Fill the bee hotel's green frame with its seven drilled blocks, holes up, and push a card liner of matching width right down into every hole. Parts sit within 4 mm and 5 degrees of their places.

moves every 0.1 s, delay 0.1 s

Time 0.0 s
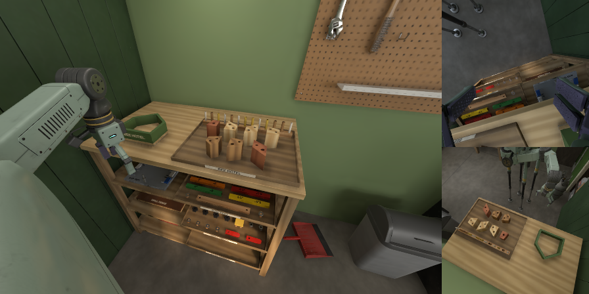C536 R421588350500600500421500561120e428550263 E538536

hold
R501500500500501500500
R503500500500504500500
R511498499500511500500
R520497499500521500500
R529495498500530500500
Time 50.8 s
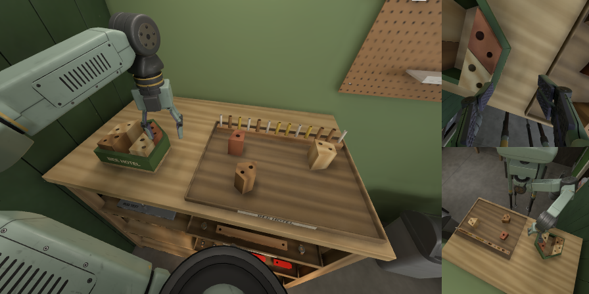C545 R466580350500600499595500531076e424538275 E502545

R566499514500461500500e519502547
R568500515500460500500e524500548
R564503514500462499500e526502546
R563505513500463499500e530500543
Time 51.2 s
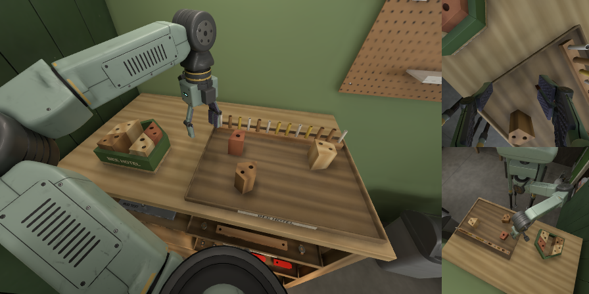C545 R493579355500600499564501577076e434538294 E502545

R552511511500469499500e526506538
R542515509500476500500e521507529
R526512506500484499500e513506518
R512505503501492499500e506501507
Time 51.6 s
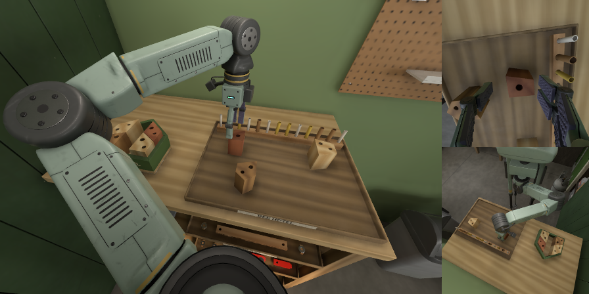C545 R514584359500600499529501596076e443539307 E502545

R504501501501497499500
hold
R500500500500500500500
hold
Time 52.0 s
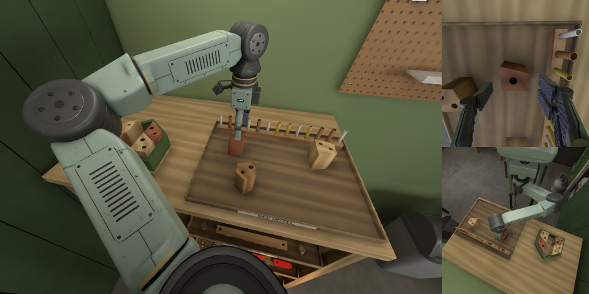C545 R516585360501600500524500597076e443540307 E502545

hold
hold
R499504500500499500500
R499508500
R499512500
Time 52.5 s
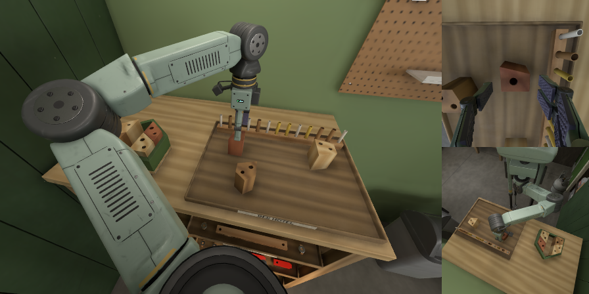C545 R515586360501600500523500597076e443540307 E502545

R500513500
R500510500
R500505500500500500472
R500502500
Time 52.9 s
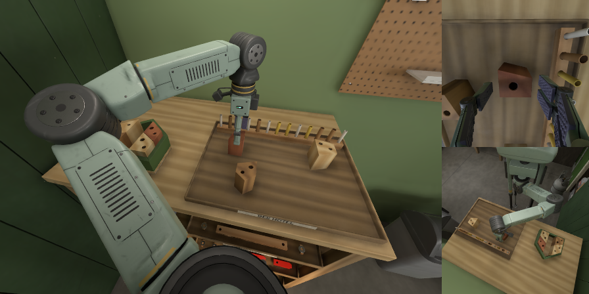C545 R515590360501600500523500597076e442541308 E502545

hold
hold
hold
hold
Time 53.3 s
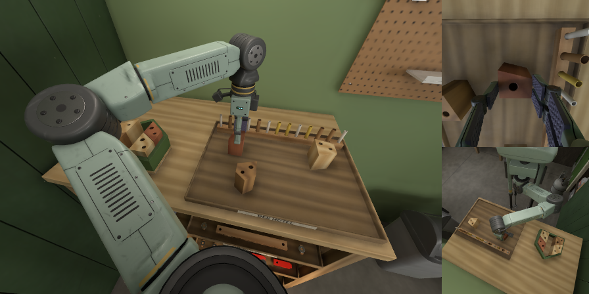C545 R515590360501600500523500597055e442542308 E502545

hold
R500500500500500500491
R500499500
R500497500
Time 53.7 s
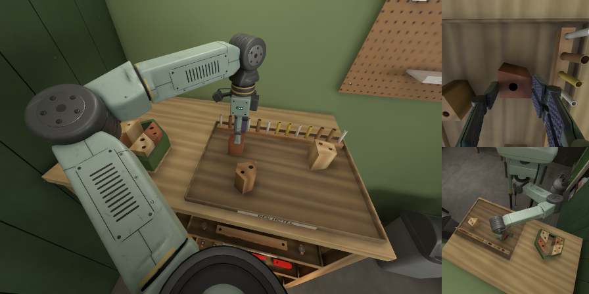C545 R515590360501600500523500597055e442542308 E502545

R500493500
R500482500
R499471500
R493461499500503500500
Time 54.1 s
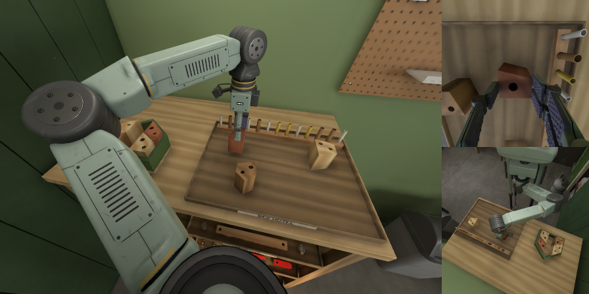C545 R515584360501600500523500597055e443539307 E502545

R484456498500508500500
R467458495500516500500e489497486
R452464493500523500500e480506482
R441479492500528500500
